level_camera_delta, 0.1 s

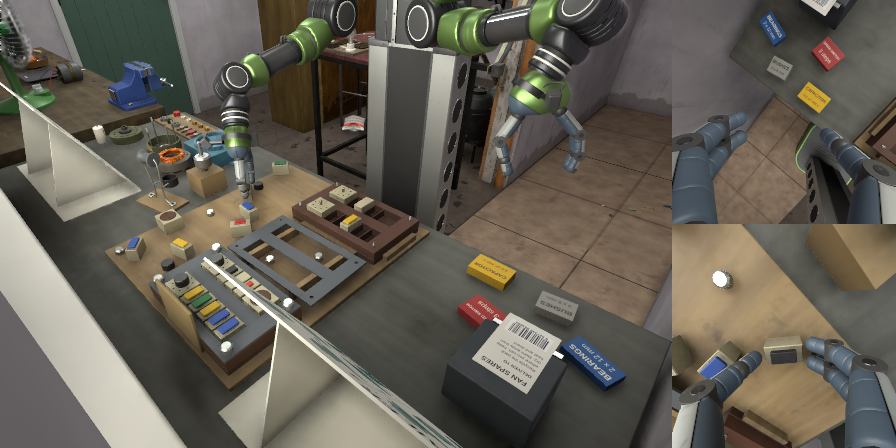R -233 507 870, 0 100 0, -10 0 99, 48, tips 0 -33 145, 12 32 146, -12 32 146. L 336 342 630, 12 95 -29, -96 19 20, 80, tips 0 49 146, 12 -48 147, -12 -48 147. Base. Camera 558, -2 59 81, 100 3 0

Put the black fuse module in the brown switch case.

R501506500500501500492t500505500i500495500m500496500 L500500500500500500499t500499500i500501500m500501500 B500500500
